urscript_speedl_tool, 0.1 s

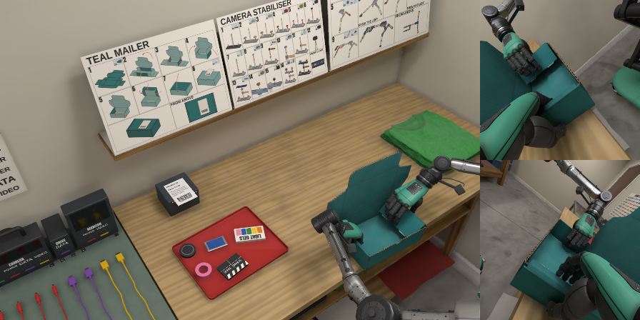R 522 1133 975, -14 99 -8, -86 -16 -48, 46, tips 15 16 124, 21 77 125, 4 77 126, -13 78 122, -28 79 110. L 323 1162 867, 0 100 1, -88 0 -48, 6, tips 16 -48 122, 21 -69 124, 4 -69 124, -13 -68 121, -27 -72 109. Base. Camera 2019, -1 66 75, 100 2 0

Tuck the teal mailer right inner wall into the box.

speedl(in_tool([0.001, -0.005, 0.001, 0.14, -0.03, -0.01]), a=5) # right
rq_move(137) # right
set_thumb([0.000, 0.000, 0.000]) # right
set_index([0.000, 0.000, 0.000]) # right
set_middle([0.000, 0.000, 0.000]) # right
set_ring([0.000, 0.000, 0.000]) # right
set_little([0.000, 0.000, 0.000]) # right
speedl(in_tool([0.000, 0.000, 0.000, 0.00, 0.00, 0.00]), a=5) # left
rq_move(255) # left
set_thumb([0.000, 0.000, 0.000]) # left
set_index([0.000, 0.000, 0.000]) # left
set_middle([0.000, 0.000, 0.000]) # left
set_ring([0.000, 0.000, 0.000]) # left
set_little([0.000, 0.000, 0.000]) # left
set_base([0.000, 0.000, 0.00])
